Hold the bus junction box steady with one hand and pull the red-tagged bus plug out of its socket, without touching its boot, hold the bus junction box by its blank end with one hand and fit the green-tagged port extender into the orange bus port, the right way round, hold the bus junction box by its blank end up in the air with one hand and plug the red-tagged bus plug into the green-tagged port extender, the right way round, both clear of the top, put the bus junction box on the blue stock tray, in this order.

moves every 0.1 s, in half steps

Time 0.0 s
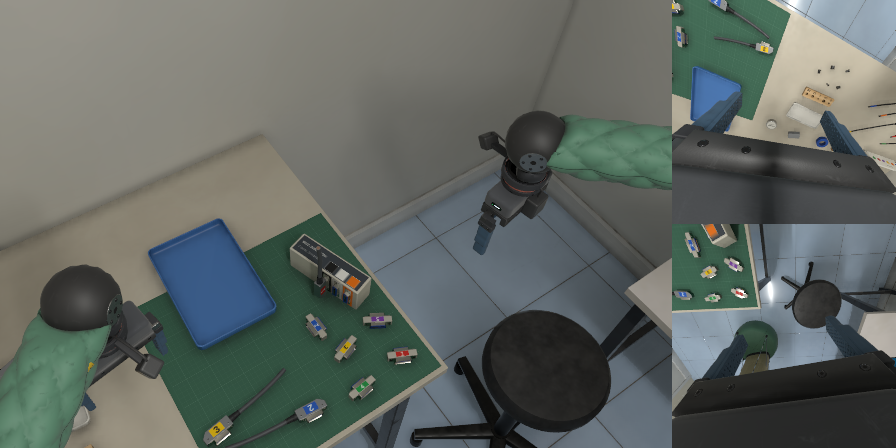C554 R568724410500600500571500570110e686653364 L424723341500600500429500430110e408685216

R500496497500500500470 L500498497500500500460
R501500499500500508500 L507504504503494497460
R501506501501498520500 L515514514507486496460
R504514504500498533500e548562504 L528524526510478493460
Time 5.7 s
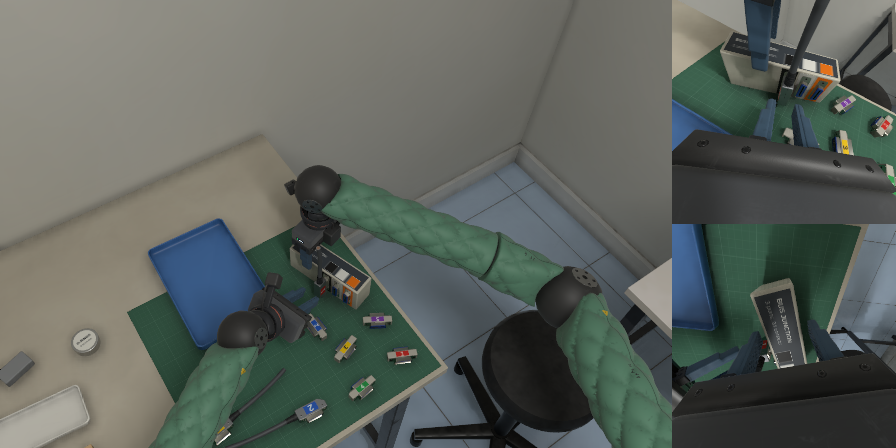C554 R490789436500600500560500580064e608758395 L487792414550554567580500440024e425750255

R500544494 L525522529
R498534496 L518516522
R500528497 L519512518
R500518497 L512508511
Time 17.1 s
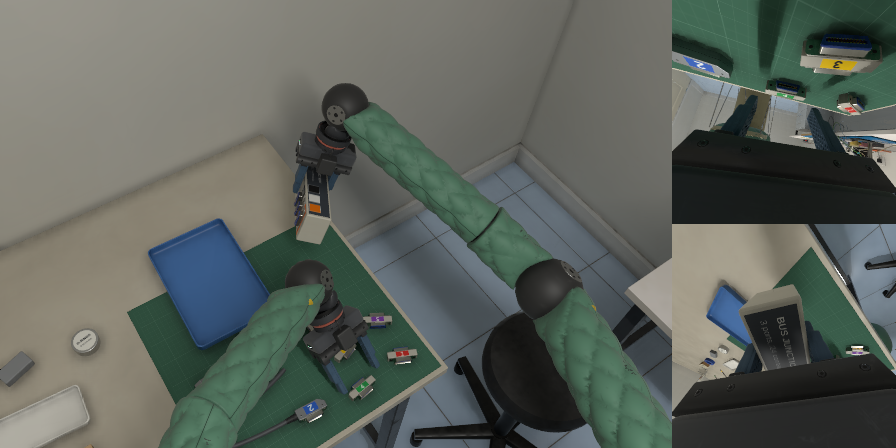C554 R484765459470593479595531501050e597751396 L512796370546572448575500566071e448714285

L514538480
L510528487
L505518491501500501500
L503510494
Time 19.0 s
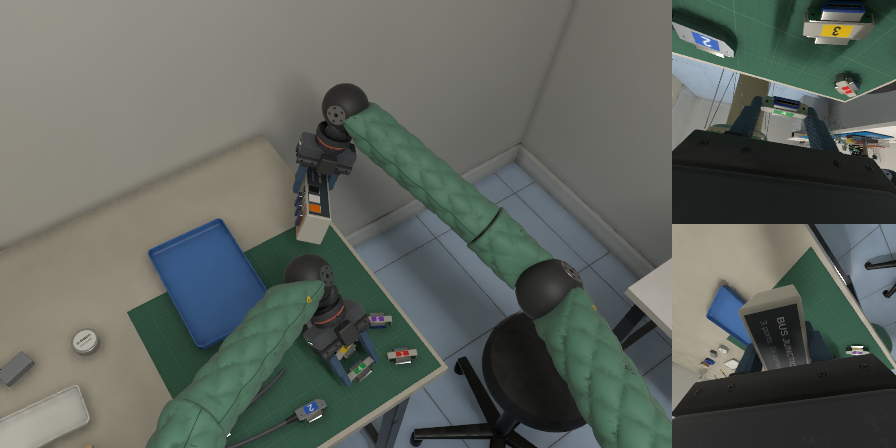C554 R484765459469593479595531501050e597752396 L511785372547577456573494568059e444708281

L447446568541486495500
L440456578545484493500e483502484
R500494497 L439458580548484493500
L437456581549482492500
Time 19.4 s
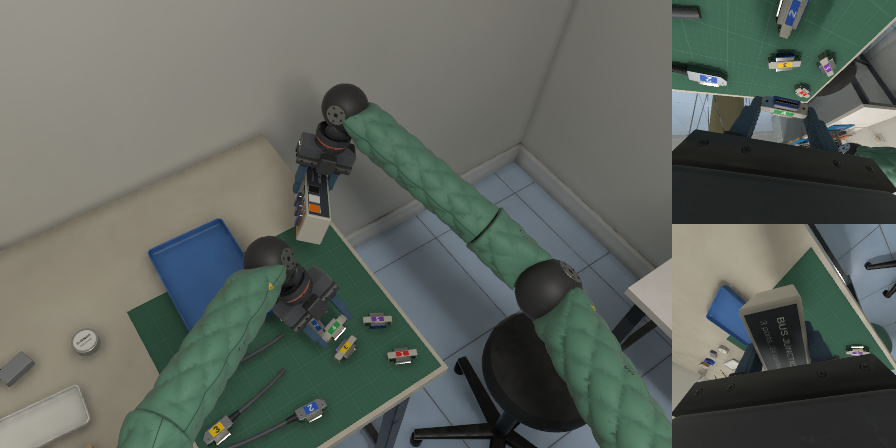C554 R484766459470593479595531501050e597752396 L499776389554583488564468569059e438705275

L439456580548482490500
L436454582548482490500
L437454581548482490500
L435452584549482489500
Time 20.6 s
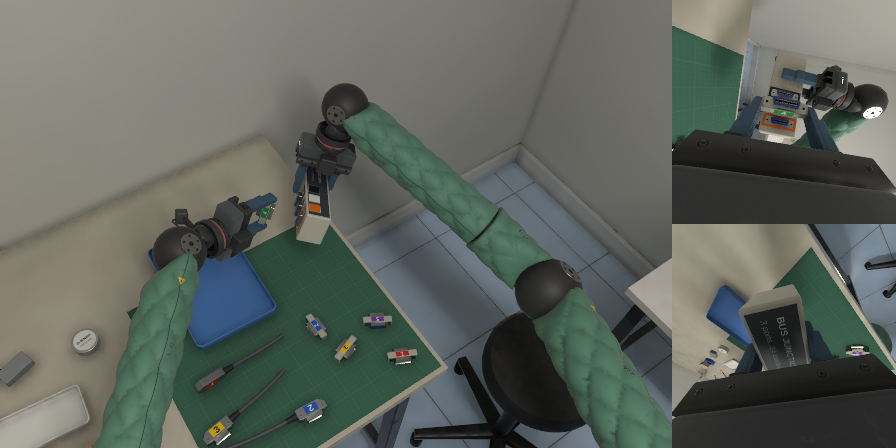C554 R484766459470593479595531501050e597752396 L467751438559537571530408523059e433731270

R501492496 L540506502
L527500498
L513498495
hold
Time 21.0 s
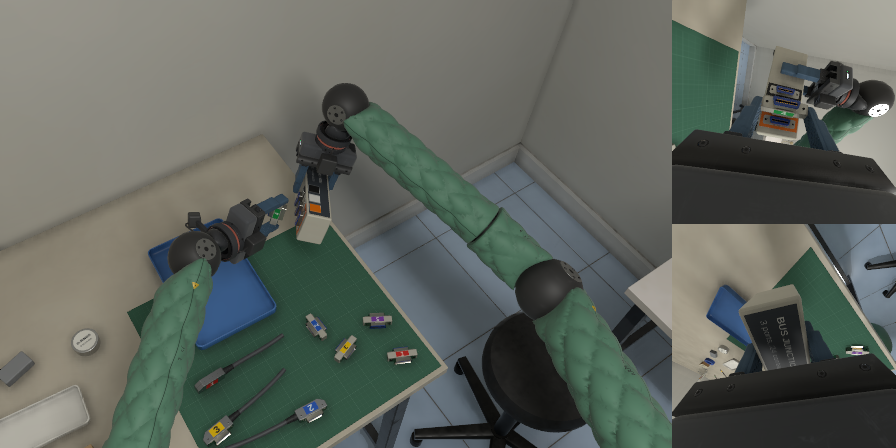C554 R484765459470593479595531501050e597752396 L471752438559536572530407522059e434733270

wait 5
L501494496
hold
hold
hold
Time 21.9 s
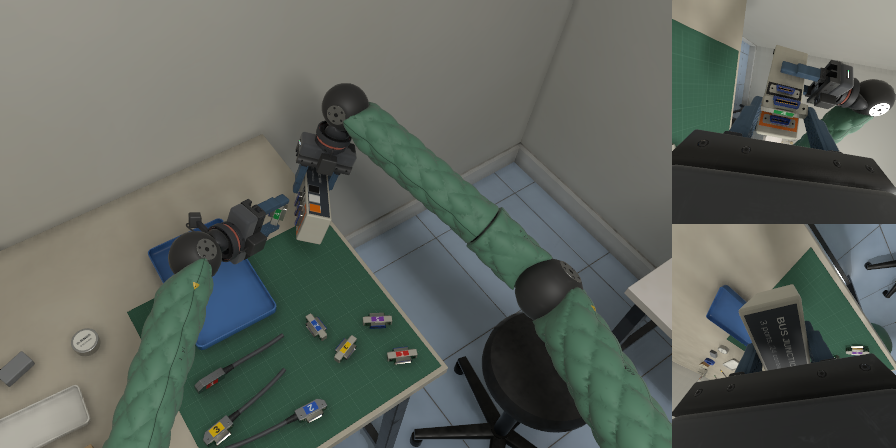C554 R484765459470593479595531501050e597752396 L472752438559536572530407522059e434733270

L507496493504492504500e506502508
L514496488506486505500e496494496
L517494485507482507500e491488492
L518498487507484504500e497490500
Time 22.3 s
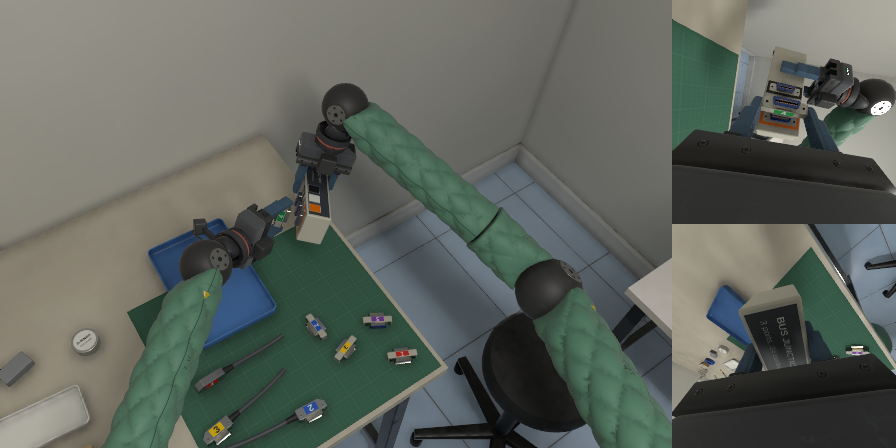C554 R484765459470593479595531501050e597752396 L474753436552535578531407521059e430729266

L517500491506490503500
L515500495
L514500497
L510496495
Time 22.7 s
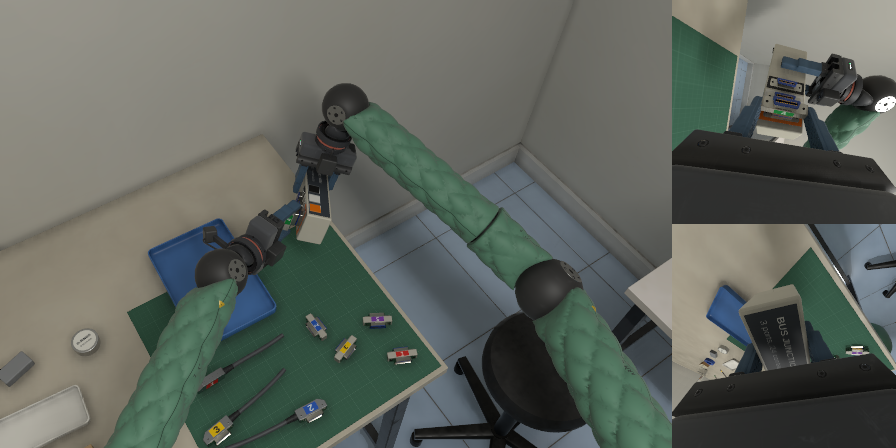C554 R484766459470593479595531501050e597752396 L477754436548534581531407521059e429726265

L508492497
R501492496497502500500 L508488497
L508492497
L508498497
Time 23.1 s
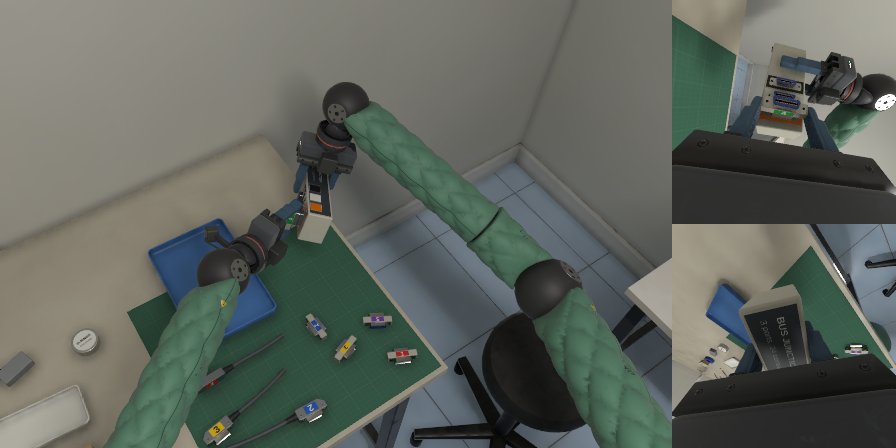C554 R485765459469593478595532501050e597752396 L478753436548534581531407521059e429724266

L507500496
hold
hold
R496492496497506500500 L507496498
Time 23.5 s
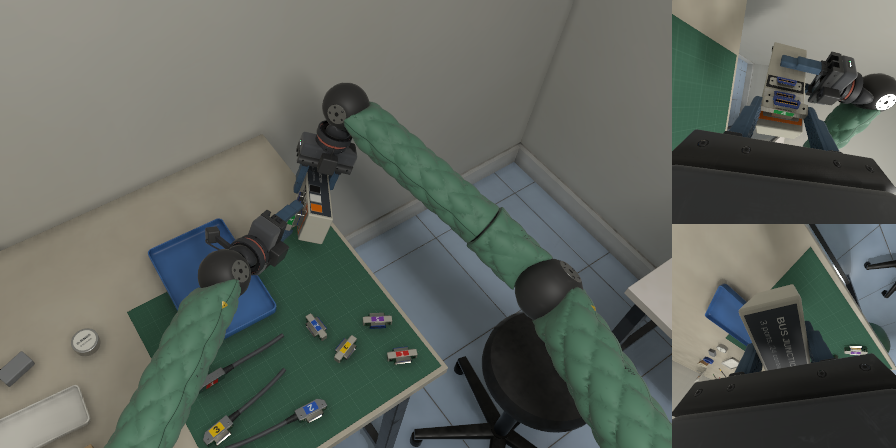C554 R485765459470593478595531502050e597752396 L478753436548534581531407521059e429725265

R494490495496510499500 L510498498499502501500
R491490495494510500500 L513498498497504509500
R490488493494510500500 L516498498497504511500
L517500500498502496500
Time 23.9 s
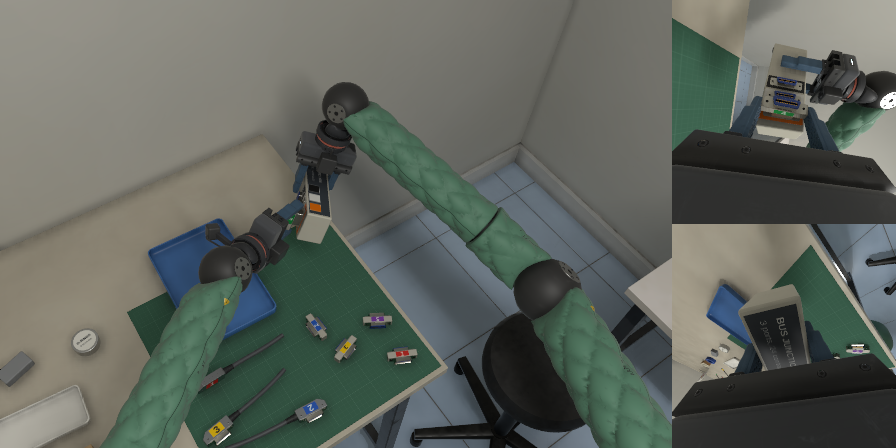C554 R484765459469592477595531500050e596752396 L478753436546537581535409522059e429721266

L517502500502498480500
L516504498500502494500
L514500500498506514500
L518498501499504504500
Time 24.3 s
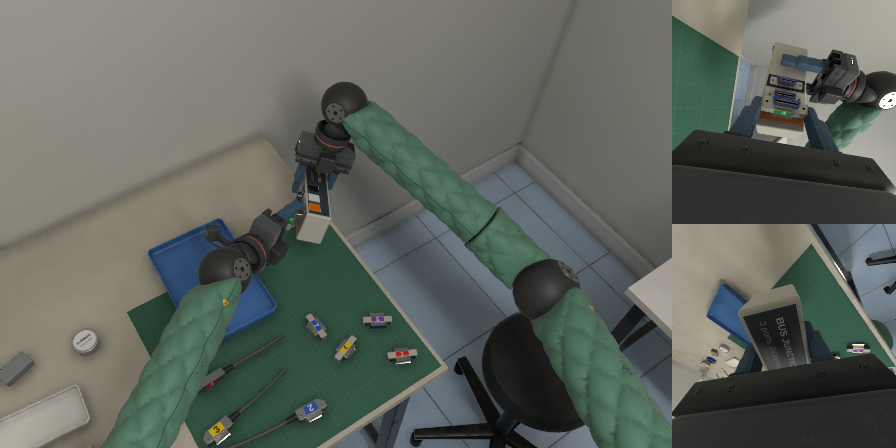C554 R484765459469592477595531500050e596751396 L478753436547537581534409522059e429722266

L520502499501500484500
R493492493497510500500 L516502498500502494500
L514500500498506514500
L517498500499504504500
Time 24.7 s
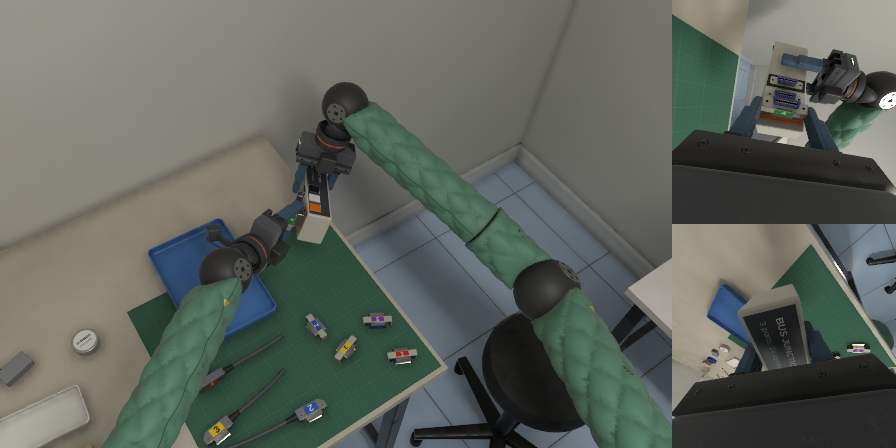C554 R484765459469592477595532499050e596752396 L478753436547536581533408522059e429722266

L520502499501498484500
L517502500501502496500
R490490493 L516498501499506516500
L516498501499504504500
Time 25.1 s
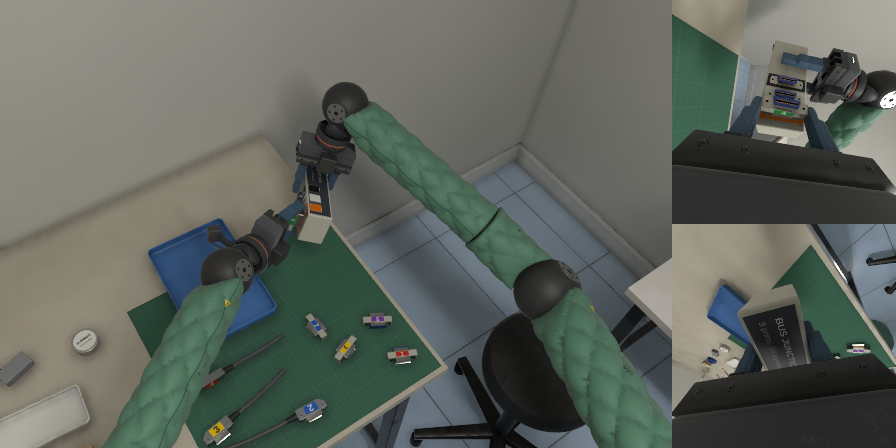C554 R484765459469592477595532499051e596752396 L479753436546537581534409522059e429722266

L517502500501500484500
L514502500500502494500
L514500500499506516500
L516498501499504507500
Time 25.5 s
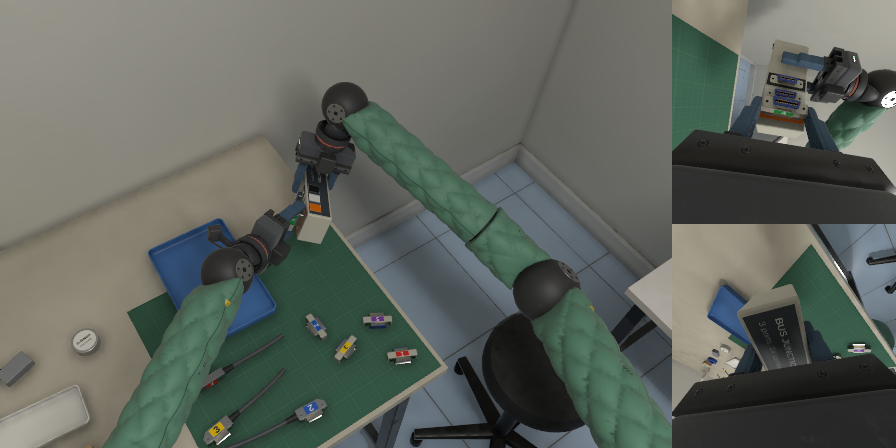C554 R484765459469592477595531499051e596752396 L479754436547536581534408521059e429722266

L517500500501500487500
L514500500500500489500
R490490493 L513500501500502500500
R494490495 L511498500500500503500
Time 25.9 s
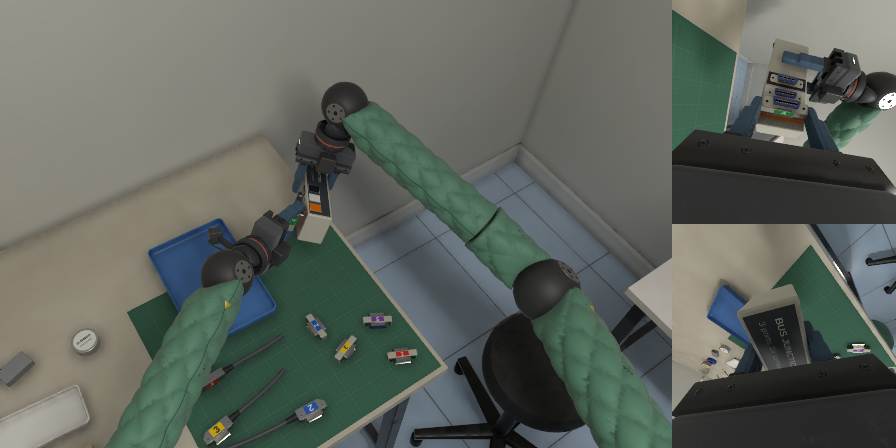C554 R484765459469592477595531499051e596751396 L479754436547534581530407521059e429724266

R498492496500504500500 L511498497502498504500
R503494497500498500500 L506494497
R506496497501494501500 L500494497
R504496496
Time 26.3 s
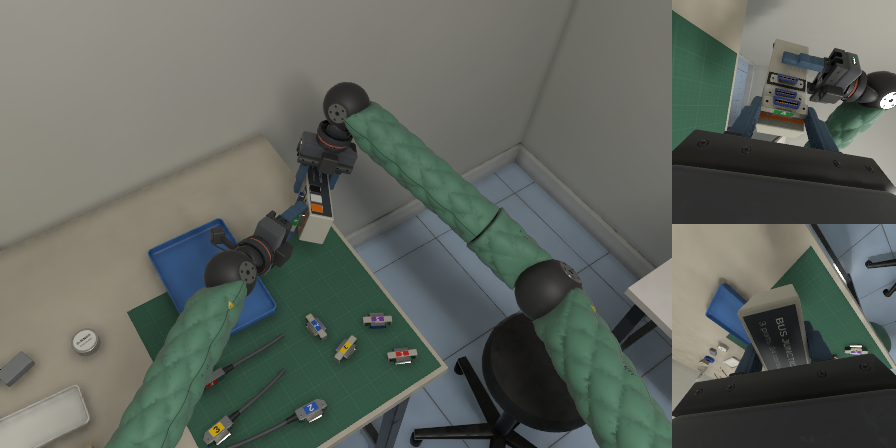C554 R485765459469592477595532502050e597752396 L480754436547535581532408521059e429722266

R500494497500500500500 L499494499500500500500
hold
L500494497501500499500
hold
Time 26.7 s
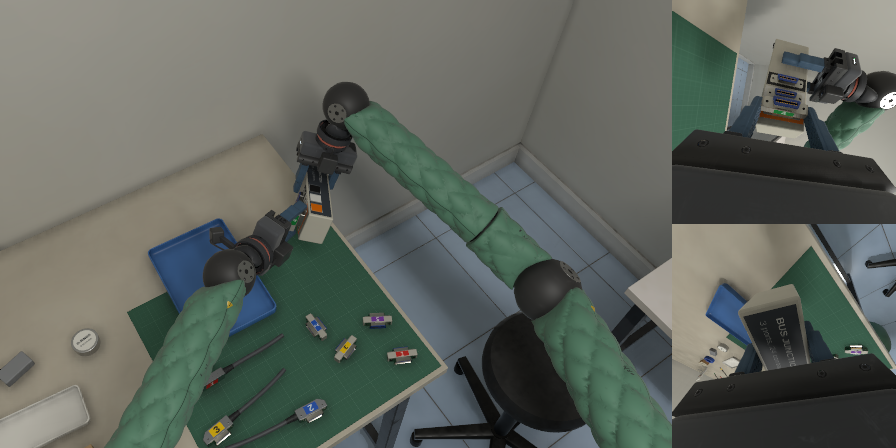C554 R485765459469592477595532501050e596752396 L480754436547534581531407521059e429723266

L500494497500500500500
R501496496500500500500 L500494497500500500515
R501496496
hold
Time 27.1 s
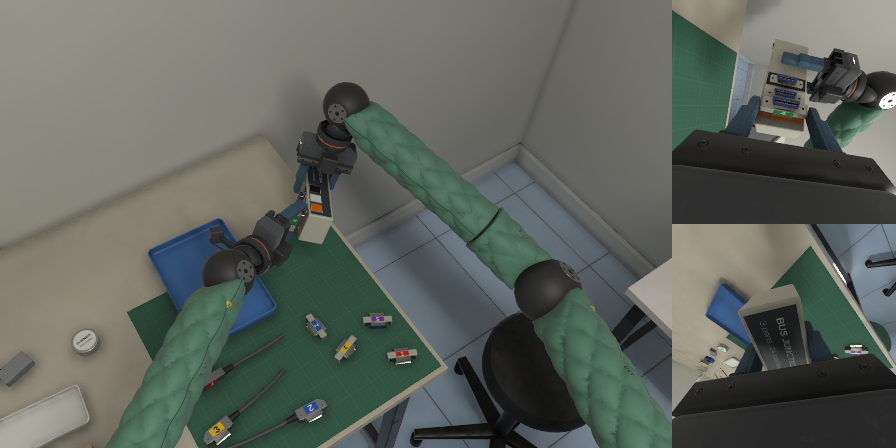C554 R485766459469592477595532501050e596752396 L480754436547535581531407521073e429723266

L501496496501500501500
L500494494
L483488489
L461480480500500503500
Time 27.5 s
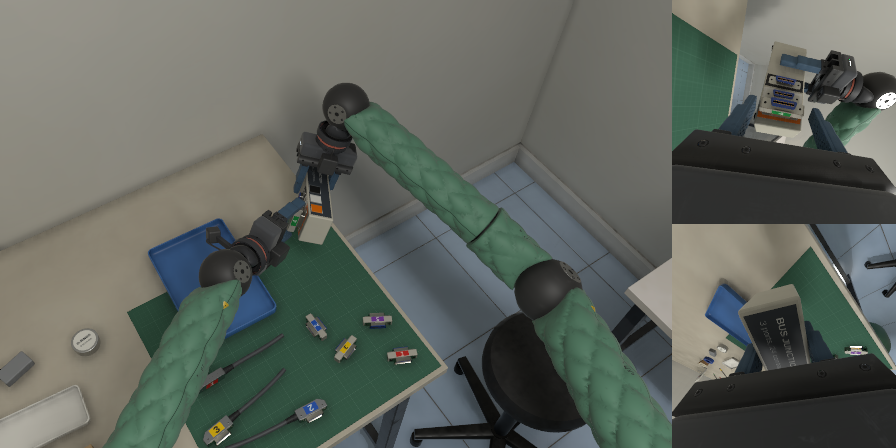C554 R485766459470593478595532502050e597752396 L477753435547535581532408521074e429723265

L444480463496502513500
L438482452492506526500
R501492496 L450496450488510539500
L470514453484514549500
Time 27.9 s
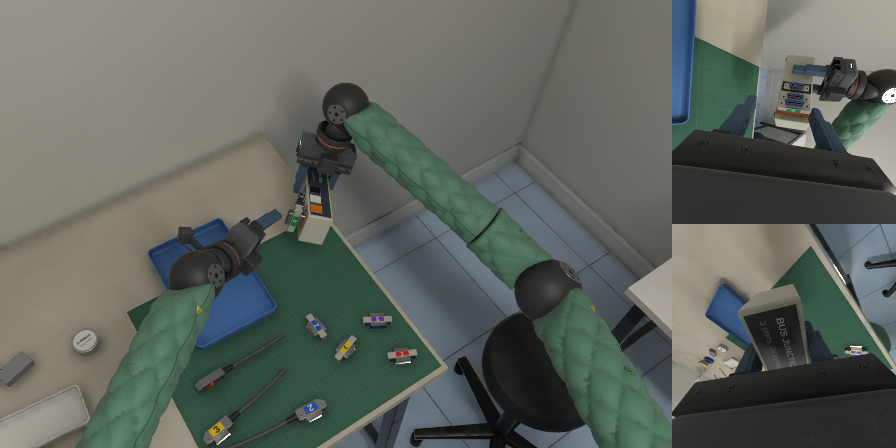C554 R485765459470593478595532502050e597752396 L466752426542549576552418524074e423713258

L485524458482516551500
R501494499 L486524459480518553500
L485524458479522552500
L482524455477524550500
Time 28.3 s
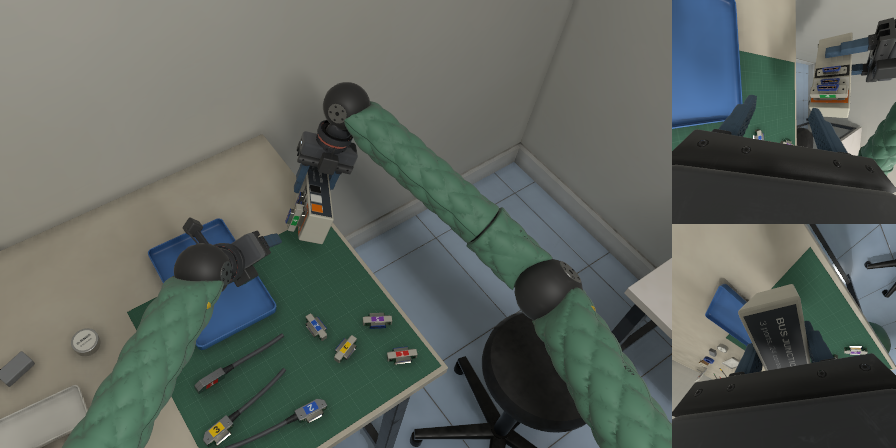C554 R485765460469593478595532502050e597752396 L463757419531570564578443525074e426697258

L483524454476524546500
L485522455474524545500
R501494496 L485522455474528545500
L485520455473530543500
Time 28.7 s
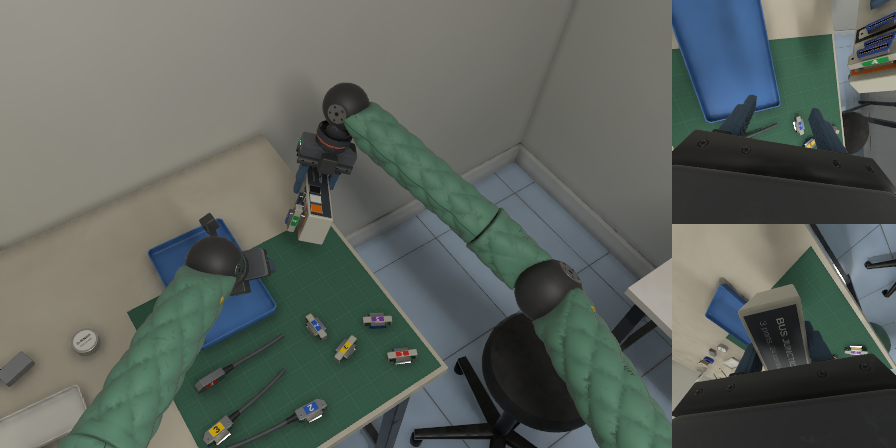C554 R485766459470593478595532502050e597752396 L458764408512589544597480513074e430686261

L485520455470530540500
L485520455469530539500
L482520452467530535500
L484518452466532534500
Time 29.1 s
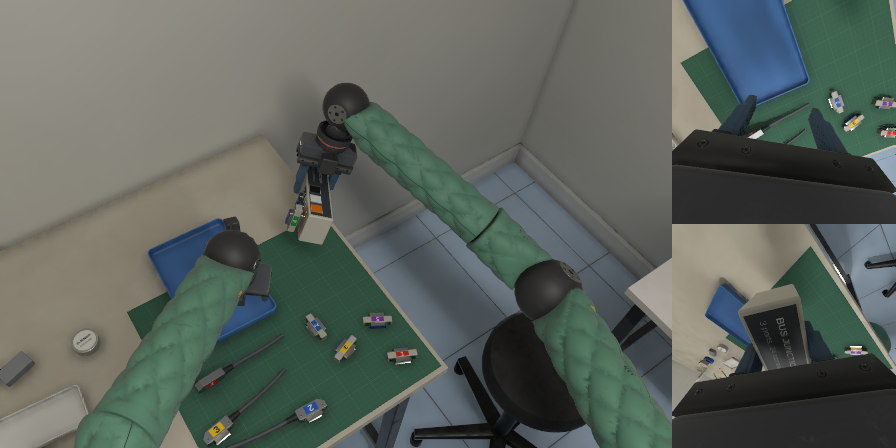C554 R485766459470593478595532502050e597752396 L455769399494598521599508492074e436680265

L483518451464532532500e545496548
L485516455463532531500e548500551
L485514455460532528500
L484516452458532527500
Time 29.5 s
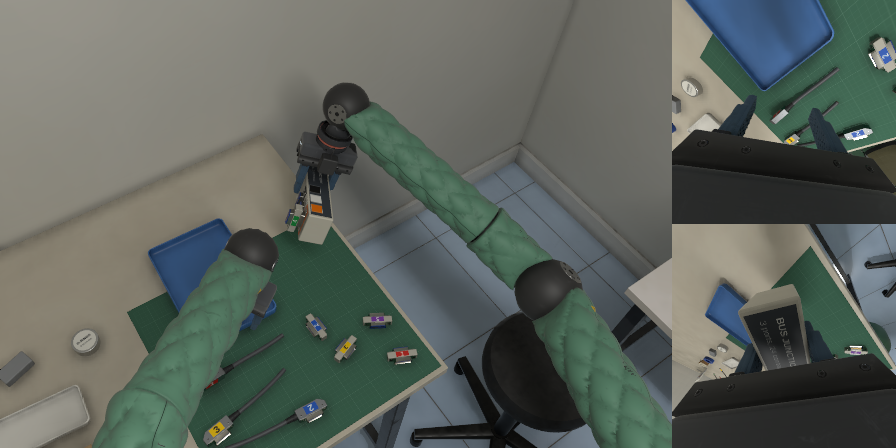C554 R485765459469593478595532502050e597752396 L451773390475597498591522464074e444676271

R500494497 L483516454458532524500
L483514454455532521500
L485514455454530520500
L486514454452528518500e534544549
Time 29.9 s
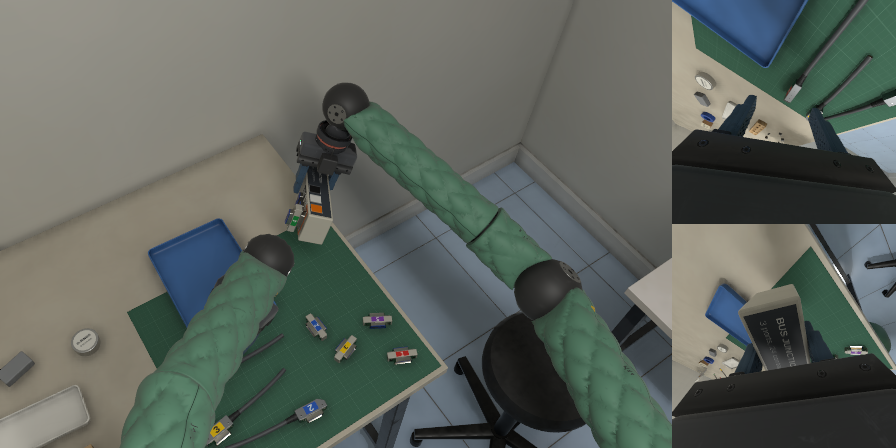C554 R485766459470593478595532502050e596752396 L448777381458587475576519437074e451676278

L485518455452526516500e521562542
L483526457455524513500
L483542465468516508500
L487546476485508505500
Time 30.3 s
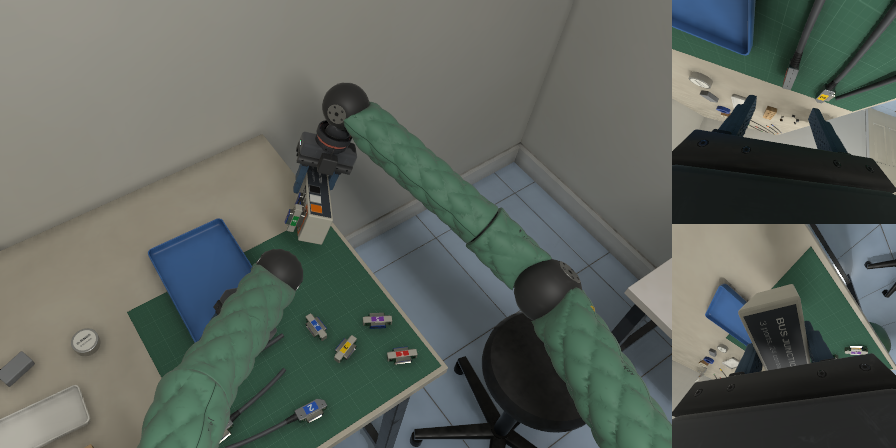C554 R484766459470593478595532502050e596752396 L444784374447575460565505424074e453682283

L490538485494502503500
L496518493
L498502496500500500500
hold
L500498497
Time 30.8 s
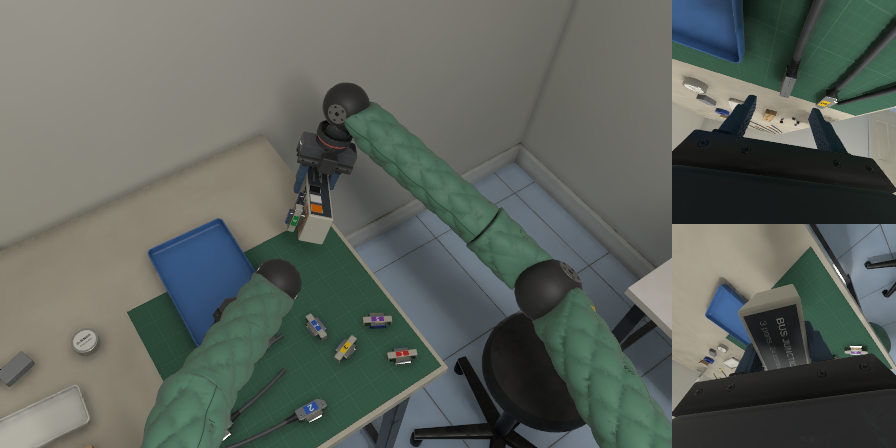C554 R485765459470593478595532502050e596752396 L443788372446574459564505423074e453686284

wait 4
L500498497
hold
hold
hold
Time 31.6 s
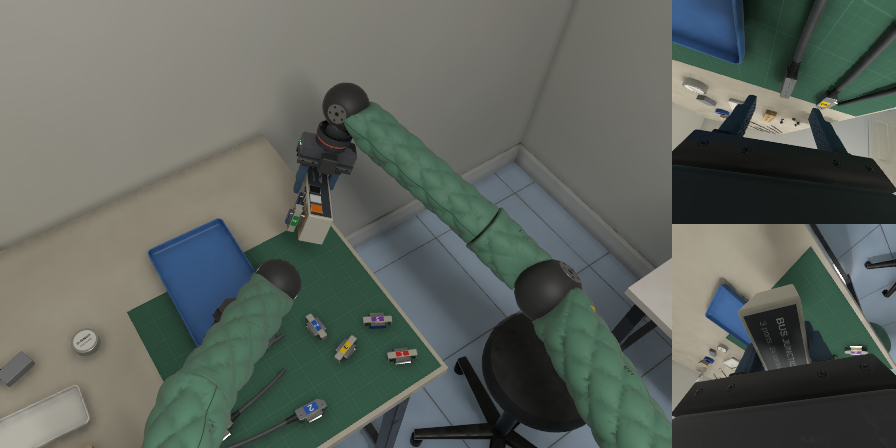C554 R485766459470593478595532502050e596752396 L443788373446574459564505423074e453686284

L496512493501500499460
L490528488501498499460
L485538483500498500460
L484538482500498500462
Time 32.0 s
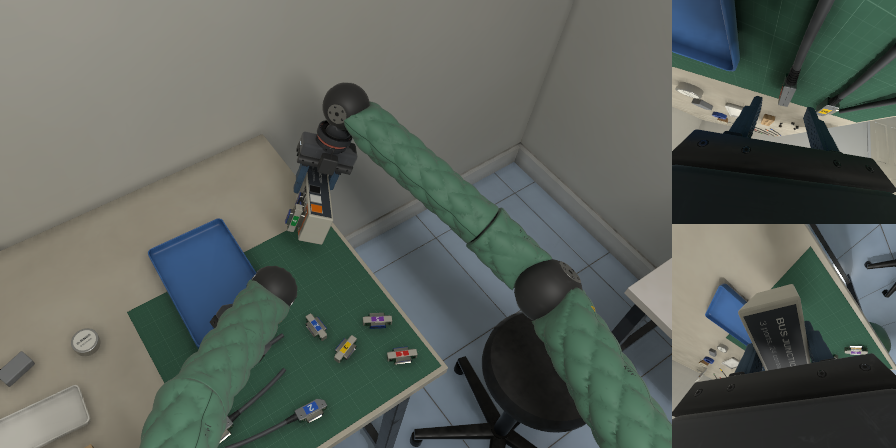C554 R485765459470593478595532502050e596752396 L441793371447574459565505424059e451689283

L484530485e487552502
L487524488e480562498
L491518489e486556500
L496510493
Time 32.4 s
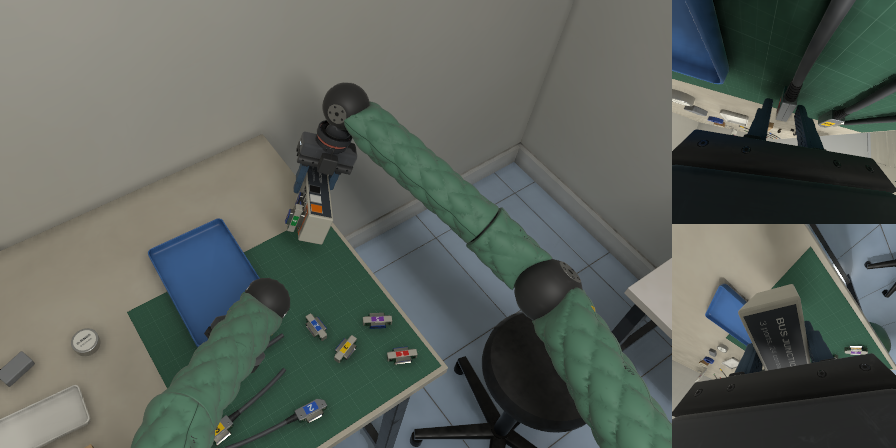C554 R485766459470593478595532502050e596752396 L438800369447574459565504424032e447696281

hold
hold
hold
L498496496
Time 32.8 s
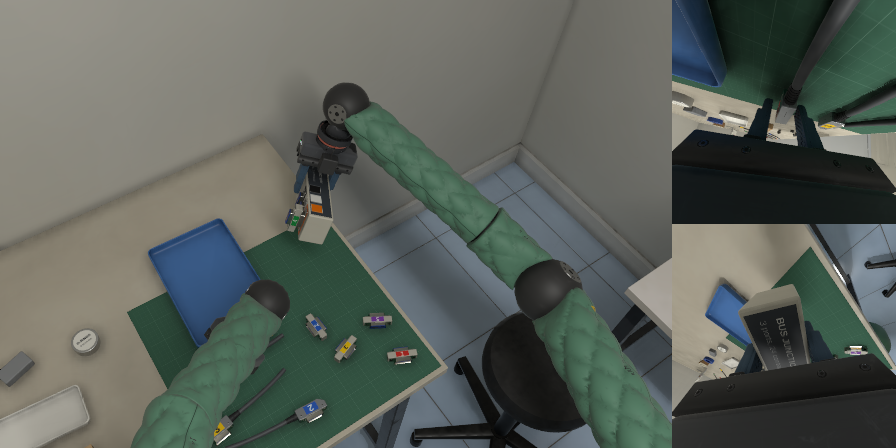C554 R485766459469593478595532502050e597752396 L438801369447574459565504424032e447696281

hold
hold
L500496497500500500468
hold
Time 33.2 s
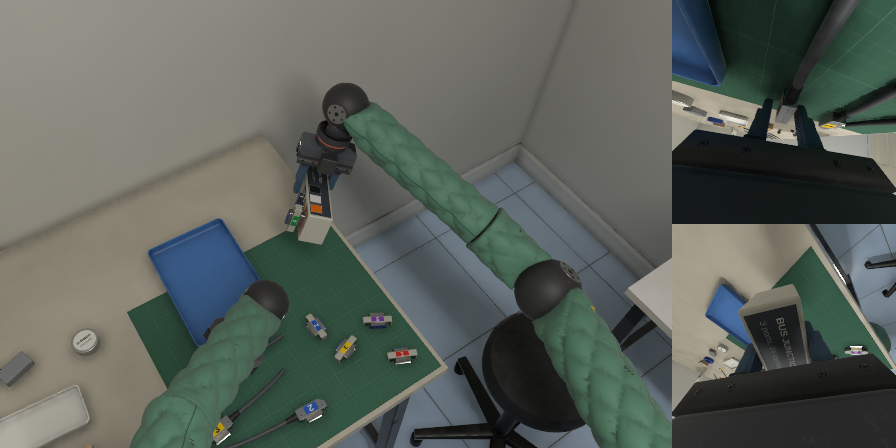C554 R484766459470593478595532502050e596752396 L438801369447574459565504424032e447696281

hold
hold
hold
hold
L503484497
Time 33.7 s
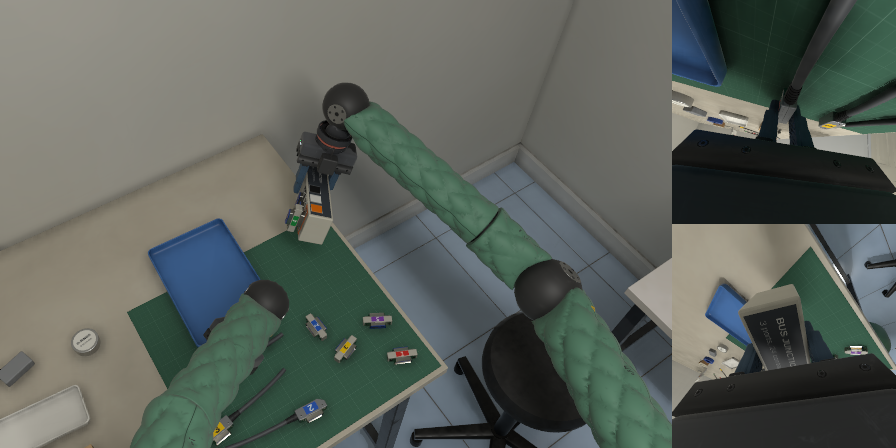C554 R485766459470593478595532502050e596752396 L438801369447574459565504424015e447696281

L503464497
R493494490500498500500 L500436500503500497500
R477496481500492503500 L496410504507500490500
R454498467502484504500e449492490 L489406517514500480500
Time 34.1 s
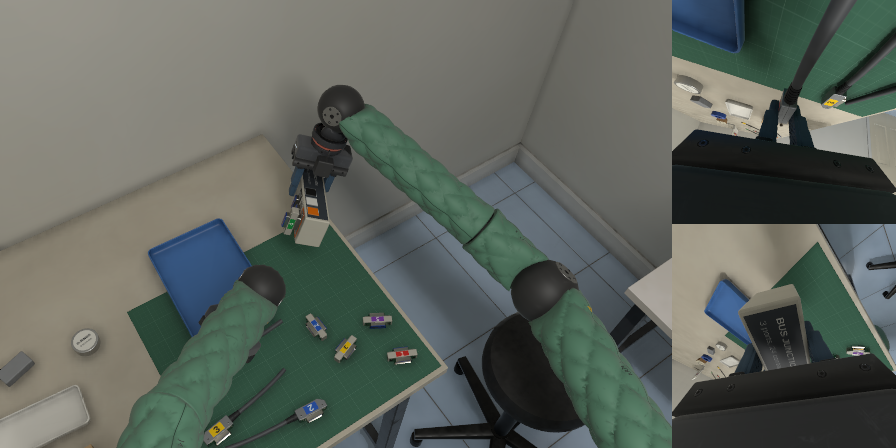C554 R481766457469592477594533506050e595752395 L438786370450578461565504424015e445689278

R435502455503476506500 L483424533524500465500
R422504446503472506500 L480442544531500455500
R418506444503472506500 L477454547533502451500
R422504448504474507500 L480458547534502452500
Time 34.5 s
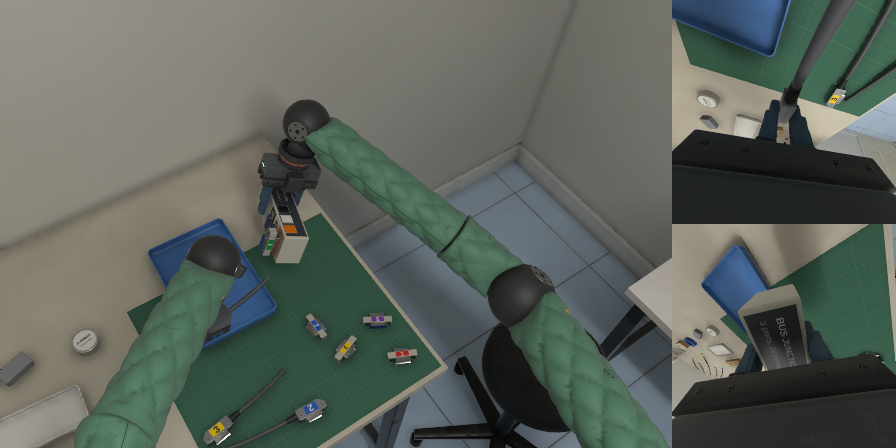C554 R465768447471592474590536525050e584752393 L433775380478596480565499424015e436688268

R423506447503472508500 L482454549535502451500
R426504447503472508500 L484454546534502452500
R423502444503472508500 L482452549535502451500e481560493
R428502448504476507500 L482452549535502451500
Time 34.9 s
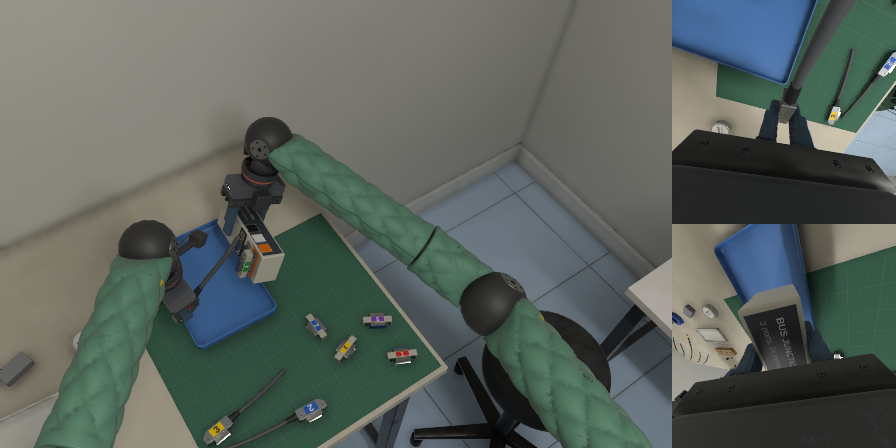C554 R448770436471591471581540544050e571752388 L429765391513599504563495422015e428696261

R442502459503480506500e430482472 L482450549535500454500
R460500470502484504500e443482476 L490456551535500454500
R478496482500492503500e456484483 L504466556533502457500
R493494493 L520484552523502470500
